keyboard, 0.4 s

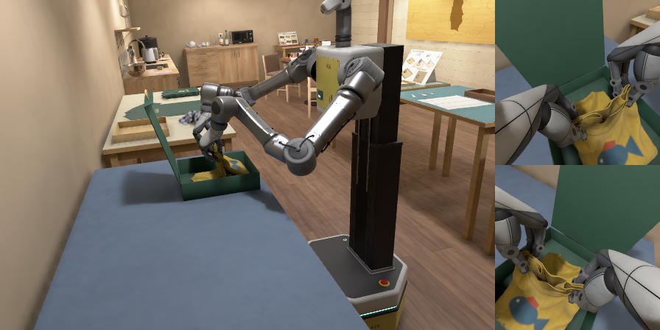R -188 509 1563, 39 91 -10, -88 34 -34, 0, tips 16 38 135, 25 53 135, 5 55 137, -11 51 131. L -157 514 1453, 27 89 36, 93 -33 13, 2, tips 16 -35 136, 25 -52 135, 7 -54 136, -11 -52 131. Base. Camera 649, -2 36 93, 100 7 0

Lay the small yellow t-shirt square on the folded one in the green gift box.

R> a18 f19 s5 q1 l2 L> a18 f18 s4 l2 x2
